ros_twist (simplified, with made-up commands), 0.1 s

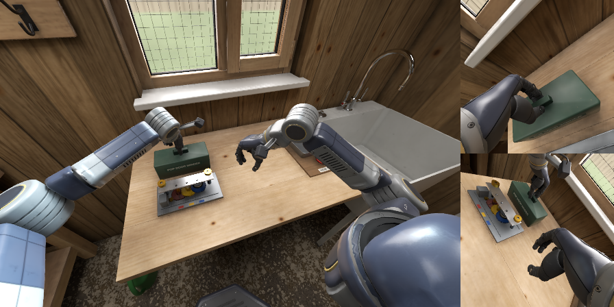R 448 -203 137, 0 0 -100, 88 48 0, 36, tips 15 21 125, 24 72 126, 6 72 125, -10 40 66, -21 39 60. L 638 17 100, 3 -1 -100, -100 -3 -3, 9, tips 15 -34 124, 25 -57 126, 6 -58 125, -10 -43 56, -22 -41 51. Base. Head -18 43. Camera 113 -27 544, 69 -23 -69, -31 -95 0

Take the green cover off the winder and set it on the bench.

right_twist: {linear: {x: 0.000, y: 0.000, z: 0.000}, angular: {x: 0.00, y: 0.00, z: 0.00}}
right_gripper: {position: 0.036}
right_thumb: {thumb_x: 0.000, thumb_y: 0.000, thumb_z: 0.000}
right_index: {index_x: 0.000, index_y: 0.000, index_z: 0.000}
right_middle: {middle_x: 0.000, middle_y: 0.000, middle_z: 0.000}
right_ring: {ring_x: 0.000, ring_y: 0.000, ring_z: 0.000}
right_little: {little_x: 0.000, little_y: 0.000, little_z: 0.000}
left_twist: {linear: {x: -0.006, y: 0.008, z: -0.008}, angular: {x: 0.00, y: 0.00, z: 0.00}}
left_gripper: {position: 0.000}
left_thumb: {thumb_x: 0.000, thumb_y: 0.000, thumb_z: 0.000}
left_index: {index_x: 0.000, index_y: 0.000, index_z: 0.000}
left_middle: {middle_x: 0.000, middle_y: 0.000, middle_z: 0.000}
left_ring: {ring_x: 0.000, ring_y: 0.000, ring_z: 0.000}
left_little: {little_x: 0.000, little_y: 0.000, little_z: 0.000}
cmd_vel: {linear: {x: 0.000, y: 0.000}, angular: {z: 0.00}}
head: {pan: 0.00, tilt: 0.00}
